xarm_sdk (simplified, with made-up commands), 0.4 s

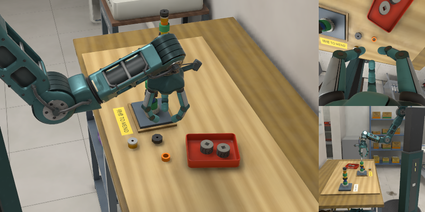R 235 412 163, 0 0 -100, 68 -73 0, 36, tips 0 -27 153, 22 13 152, -23 13 152. Base. Camera 878 -333 962, -52 59 -62, 75 67 0
arm.set_servo_cartesian([234.5, 411.7, 163.2, -179.9, 0.0, 42.8])
arm.set_gripper_position(210)
arm.move_thumb(0.0, -27.2, 152.5)
arm.move_index(22.4, 13.0, 152.3)
arm.move_middle(-22.9, 13.2, 152.2)
base.move(0.0, 0.0, 0.0)

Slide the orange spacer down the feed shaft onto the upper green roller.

arm.set_servo_cartesian([243.0, 404.9, 76.1, -179.9, 0.0, 42.3])
arm.set_gripper_position(212)
arm.move_thumb(0.0, -26.8, 152.5)
arm.move_index(22.9, 13.1, 152.4)
arm.move_middle(-23.4, 13.3, 152.3)
